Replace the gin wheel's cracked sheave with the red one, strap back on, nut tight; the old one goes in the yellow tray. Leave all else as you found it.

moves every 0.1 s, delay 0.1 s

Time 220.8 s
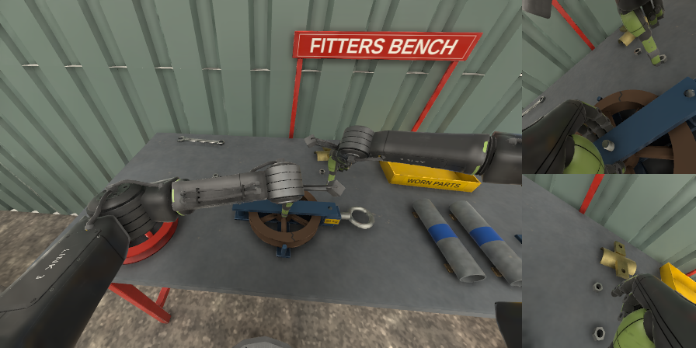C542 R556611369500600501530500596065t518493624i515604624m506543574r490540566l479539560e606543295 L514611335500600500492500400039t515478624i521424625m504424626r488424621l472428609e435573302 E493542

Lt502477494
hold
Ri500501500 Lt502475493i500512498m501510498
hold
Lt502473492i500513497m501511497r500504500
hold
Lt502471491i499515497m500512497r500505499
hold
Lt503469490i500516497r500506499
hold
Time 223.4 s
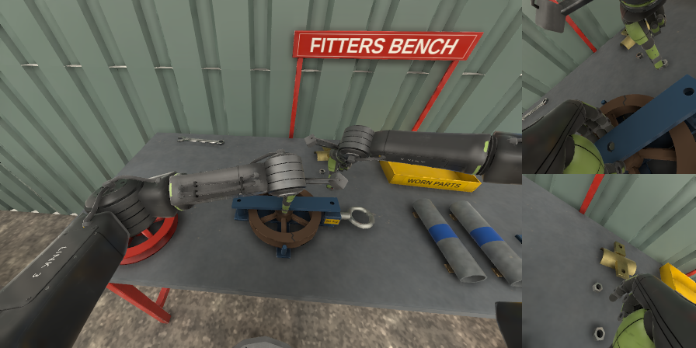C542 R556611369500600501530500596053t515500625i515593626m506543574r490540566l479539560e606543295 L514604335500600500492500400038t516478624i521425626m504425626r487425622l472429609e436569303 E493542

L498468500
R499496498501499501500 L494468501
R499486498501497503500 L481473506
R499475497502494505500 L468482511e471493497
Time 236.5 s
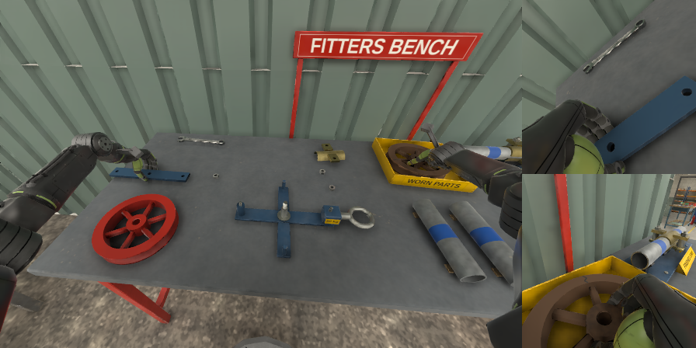C542 R653618399496583556593482533031t515515624i517576626m506545563r490543556l478542551e610562293 L393622382500600500486500401038t515478624i521425625m503425625r487425622l472429609e392574283 E493542

hold
hold
R499495497
hold
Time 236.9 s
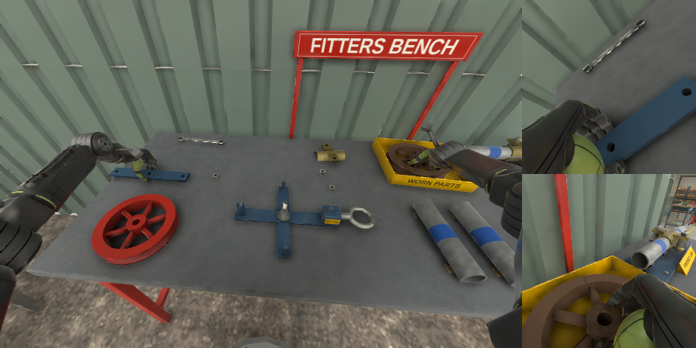C542 R653618399495583556593483533031t514515624i516576626m506545563r490543556l478542551e610562292 L393622382500600500486500401038t515478624i521425625m503425625r487426622l472429609e391574282 E493542

hold
hold
R499495497500500500500
hold
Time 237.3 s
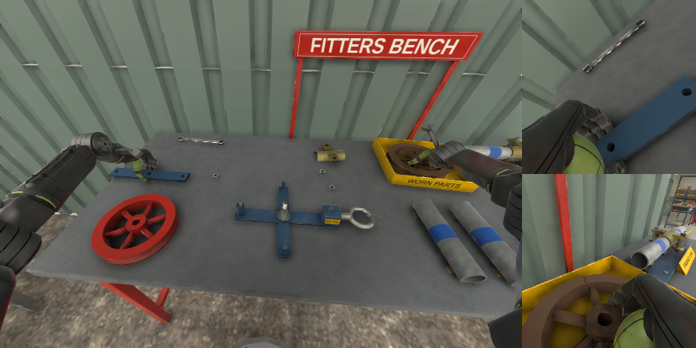C542 R652618398495583556593483533031t514515624i516576626m506545563r490543556l478542551e610561292 L393622382500600500486500401038t515478624i521425625m503425625r487426622l472429609e391574282 E493542

hold
hold
hold
R499501499501500499500t502520497i501480496
R499504500t500502500i500498500
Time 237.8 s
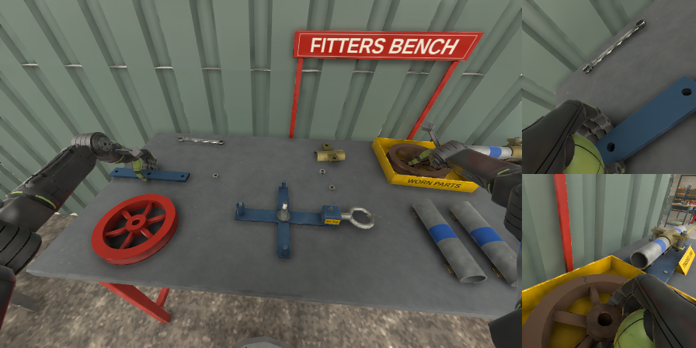C542 R653618399495583556593483533031t514514624i516576626m506545563r490543556l478542551e610562292 L393622382500600500486500401038t515478624i521425625m503425625r487426622l472429609e391574282 E493542

R499504499500500499500t500498500i500502500 Lt502467489i500517496m501512497
R499502499t500497500i501504500
R499493499t500491500i500508500m500499502r500499502l500499501
R499481498t501483499i499519499m500499506r500498504l501498503
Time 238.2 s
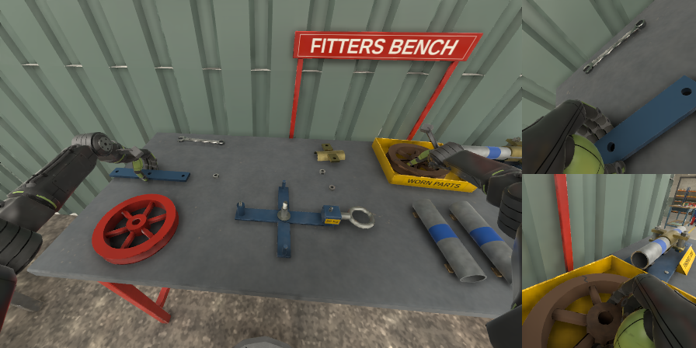C542 R653618399496583556593482533038t513510624i517581626m506545563r490543556l478542551e609562293 L393622382500600500486500401038t515478624i521425625m503425626r487426622l472429609e391574283 E493542

R499471498500499500500t502484499i499513500m500498507r500497505l501498506
R498465498500496500500t501494500m500499507r500499506l501498504
R497458497500494500500t501501500m500500505l500500502
R493454496500492500500t500504501m500500504r500500504l500500502
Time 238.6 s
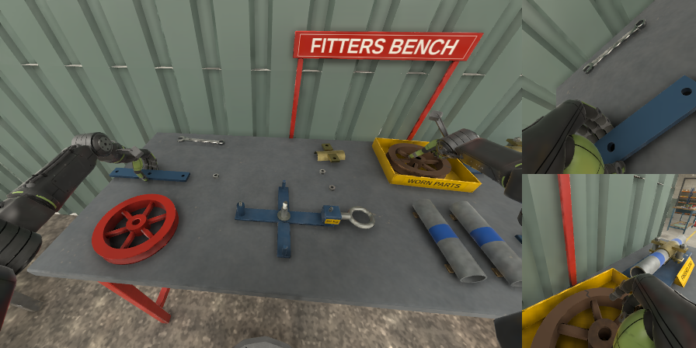C542 R653606399494583556592482536057t515497624i516594626m506543571r490540562l479539556e612557290 L393622382500600500486500401038t515478624i521425625m503425626r487426622l472429609e391574283 E493542

R478461492500490500500r500500502l500500502
R462474487500489500500r500500502
R453485484500490500500t500501500l500500502
R448493484500491500500r500500501
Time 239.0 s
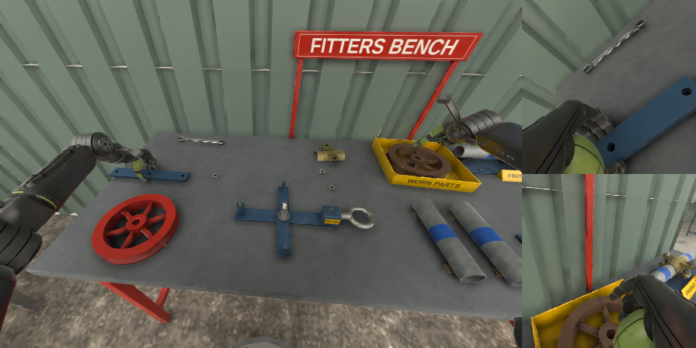C542 R641592396487583554586482549054t515500625i516594626m506543574r490541565l478539558e618551281 L393622382500600500486500401038t515478624i521425625m503425626r487426622l472429609e391574283 E493542

R446498484500491500500
R446499483500491500500
R447499483500491500500
R447499483500491500500e503499493
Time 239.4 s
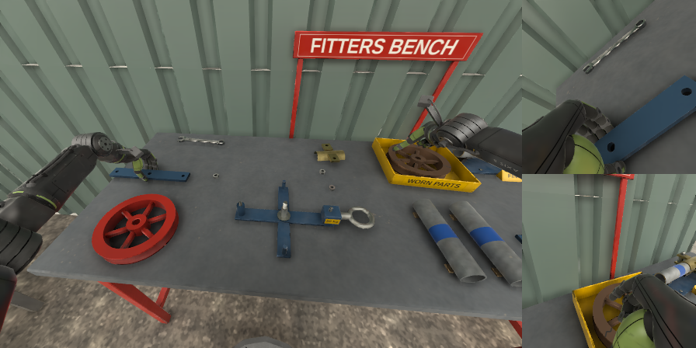C542 R618591389480583552579482559053t515500625i516594626m506543574r490541566l478539559e623552273 L393622382500600500486500401038t515478624i521425625m503425626r487426622l472429609e392574283 E493542

R447499484500491500500e501497497
R447499484500491500500e500498500 Lt501467488
R447499484500491501500e499499502
R447499484499491501500e497497506
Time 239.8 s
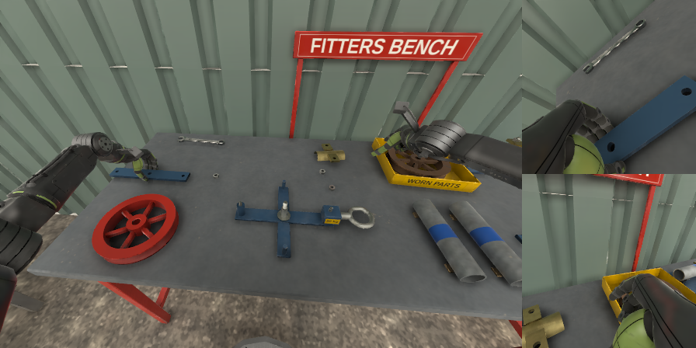C542 R595591382473583549570481569053t515500625i516594626m506543574r490541566l478539559e624551271 L394622382500600500486500401038t515478624i521425625m503425626r487426622l472429609e392574283 E493542

R447499483499491500500
R447498484500491500500
R448498484500491500500
R448498484500491500500
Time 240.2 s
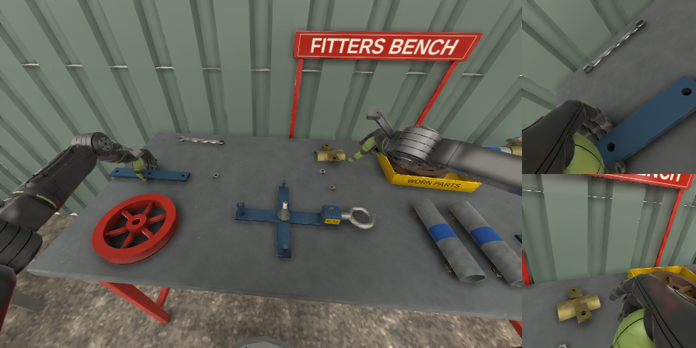C542 R569591375466583545559482578053t515500625i516594626m506543574r490541566l478539559e622550275 L394622382500600500486500401038t515478624i521425625m503425626r487426622l472429609e392574283 E493542

R448499484500491500500
R448499484500491500500e488495520
R448498484500491500500e485491522
R448498484500491500500
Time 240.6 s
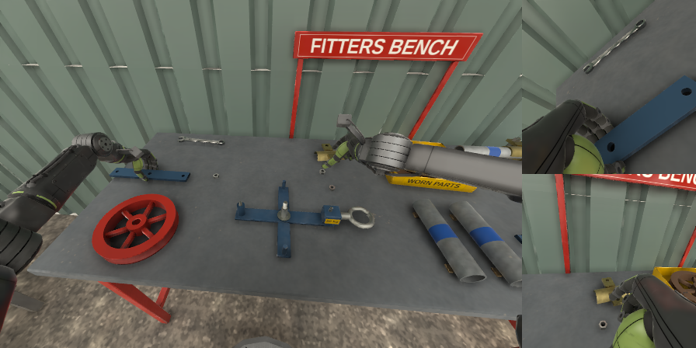C542 R546591368461583540549482586053t515500625i516594626m506543574r490541566l478539559e617548284 L394622382500600500486500401038t515478624i521425625m503425626r487426622l472429609e392574283 E493542

R448499484500491500500
R448499484500491500500 Lt500467489m501513497
R448499484500491500500
R448498485500491500500
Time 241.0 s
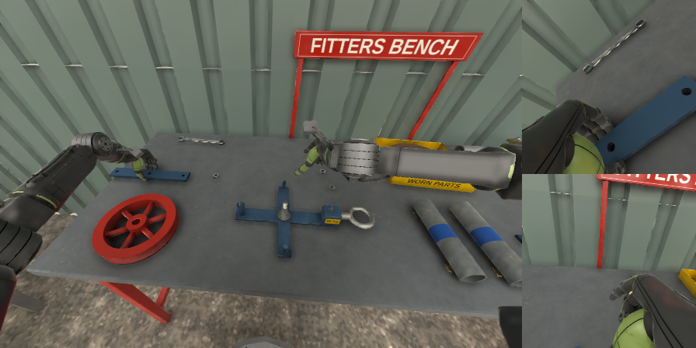C542 R523590361456583534537482591053t515500625i516594626m506543574r490541566l478539559e607546295 L394622382500600500486500401038t515478624i521425625m503425626r487426622l472429609e392574283 E493542

R448498485500491500500e469492526 L500498499500501500500
R448498484500491500500
R449498484500491500500
R449499485500491500500
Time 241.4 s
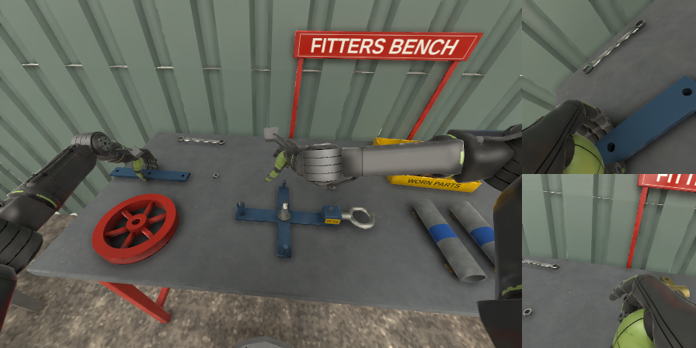C542 R500590354452583528524482595053t515500625i516594626m506543574r490541566l478539559e593544306 L394621382500600500485500401038t516478624i521425625m504426626r487426622l472429609e392574283 E493542

R449498485500491500500
R448499484500491500500
R448498484500492501500e457498516
R448498485500492501500e456497513
